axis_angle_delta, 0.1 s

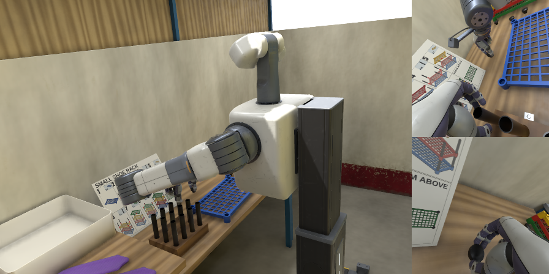R 678 -312 63, 0 0 -100, 83 -55 1, 26, tips 15 24 124, 24 66 126, 6 66 125, -10 40 64, -21 39 58. L 551 -56 142, 0 0 -100, -72 70 0, 34, tips 15 -23 124, 24 -72 125, 6 -71 125, -10 -40 66, -21 -39 60. Base. Camera -384 891 848, 59 -75 -30, -80 -59 -10

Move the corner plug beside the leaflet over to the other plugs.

right position: -2.4 -4.5 2.5; rotation: 0.09 0.17 0.98 2.8; gripper: 1.1; thumb: 0.2 1.3 -0.3; index: -0.1 -0.7 -0.2; middle: 0.0 -0.5 -0.2; ring: 0.0 0.0 -0.3; little: 0.1 0.1 -0.3
left position: 0.0 -0.1 0.0; rotation: 0.86 -0.50 -0.10 0.1; gripper: 3.4; thumb: 0.0 0.0 0.0; index: -0.1 0.0 0.0; middle: 0.0 0.0 0.0; ring: 0.0 0.0 0.0; little: 0.0 0.0 0.0
